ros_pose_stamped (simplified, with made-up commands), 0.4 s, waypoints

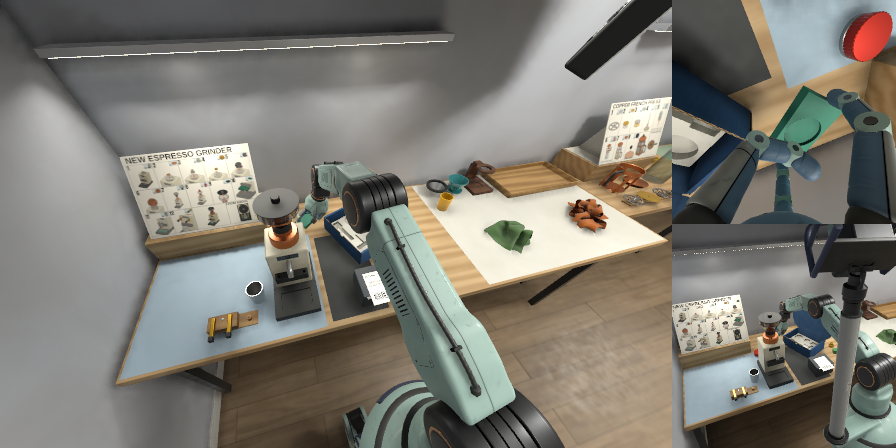R 710 85 891, 20 17 -96, 75 60 26, 86, tips 0 27 98, 55 30 149, -56 30 149. Base. Camera 47 187 1557, 66 -20 -72, -29 -96 0
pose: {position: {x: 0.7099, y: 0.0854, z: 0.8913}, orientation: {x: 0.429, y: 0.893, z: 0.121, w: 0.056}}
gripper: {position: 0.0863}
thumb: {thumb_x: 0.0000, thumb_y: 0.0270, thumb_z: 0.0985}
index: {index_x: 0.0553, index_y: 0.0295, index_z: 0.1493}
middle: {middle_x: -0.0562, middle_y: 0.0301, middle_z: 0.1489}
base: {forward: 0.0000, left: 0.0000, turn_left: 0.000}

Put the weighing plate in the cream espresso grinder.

pose: {position: {x: 0.7164, y: 0.0557, z: 1.0367}, orientation: {x: 0.442, y: 0.886, z: 0.121, w: 0.062}}
gripper: {position: 0.0711}
thumb: {thumb_x: 0.0000, thumb_y: 0.0273, thumb_z: 0.0984}
index: {index_x: 0.0445, index_y: 0.0277, index_z: 0.1502}
middle: {middle_x: -0.0453, middle_y: 0.0282, middle_z: 0.1499}
base: {forward: 0.0001, left: 0.0001, turn_left: 0.000}
